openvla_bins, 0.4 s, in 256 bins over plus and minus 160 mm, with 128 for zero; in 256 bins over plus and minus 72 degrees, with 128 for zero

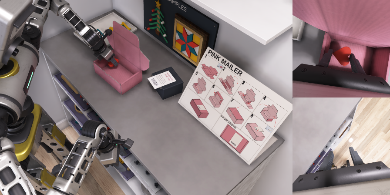R -84 226 1045, 35 59 72, 0 77 -63, 50. L -175 -187 1483, 32 36 88, 68 56 -48, 54. Base. Camera 1090, -1 -64 -77

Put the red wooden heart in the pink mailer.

128 128 128 128 128 128 116 129 152 157 128 128 128 111 128 128 128
